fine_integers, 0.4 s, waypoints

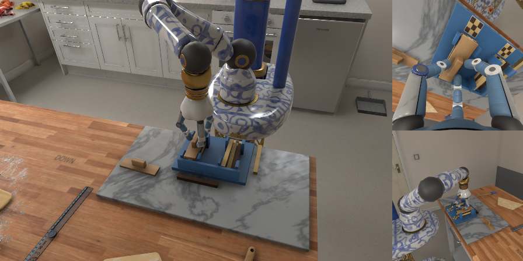R 414 -58 92, 0 -1 -100, 1 100 -1, 30, tips 0 -23 147, 20 12 147, -20 12 147. Base. Camera 1013 133 625, -74 -24 -63, -29 96 -3
41384,-5785,9170,-135,-31372,159,3011,0,-2289,14656,2001,1162,14678,-2006,1153,14653,0,0,0

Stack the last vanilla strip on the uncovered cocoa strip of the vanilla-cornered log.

41384,-5785,11670,-295,-31454,23,2750,0,-2063,14656,1815,1071,14652,-1820,1064,14627,19,23,-5
